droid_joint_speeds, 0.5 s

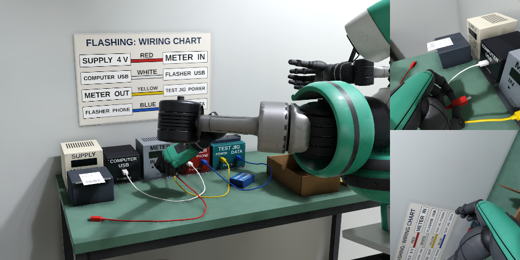R joints 116 47 -86 138 -154 74 18, 502 5 377, 61 79 11, 75 -53 -39, 96, tips 15 -12 123, 21 106 124, 4 106 125, -13 107 122, -28 104 102. L joints 105 60 -107 103 -136 91 -28, 591 376 62, 47 5 -88, 6 -100 -3, 1, tips 19 -35 106, 18 -57 108, 6 -45 62, -10 -43 55, -22 -42 50. Torso joints 176. Base. Camera -652 767 527, 90 -35 -25, -36 -93 0

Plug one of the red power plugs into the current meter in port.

[0.01, 0.00, 0.00, 0.00, 0.01, 0.01, 0.00, 0.00, 0.000, 0.000, 0.000, 0.000, 0.000, 0.000, 0.000, 0.000, 0.000, 0.000, 0.000, 0.000, 0.000, 0.000, 0.000, -0.11, -0.42, -0.03, -0.81, 0.07, -0.34, -0.17, 1.00, 0.004, -0.020, -0.014, 0.006, 0.016, -0.014, 0.000, 0.000, 0.000, 0.000, 0.000, 0.000, 0.000, 0.000, 0.000, -0.001, 0.000, 0.000, 0.000]
